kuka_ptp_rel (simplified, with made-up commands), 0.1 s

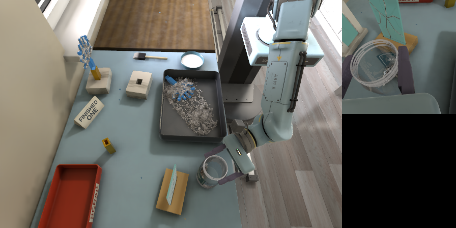R joints 33 61 22 80 -148 75 -67, 705 -388 118, 39 -89 -22, -92 -40 1, 64. Torso joints 486. Base. Camera 865 -498 614, -51 0 -86, -2 100 1

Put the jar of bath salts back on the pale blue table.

PTP_REL {A1 0.04, A2 0.02, A3 -0.02, A4 -0.01, A5 -0.02, A6 -0.05, A7 0.03}
GRIP(70.9)
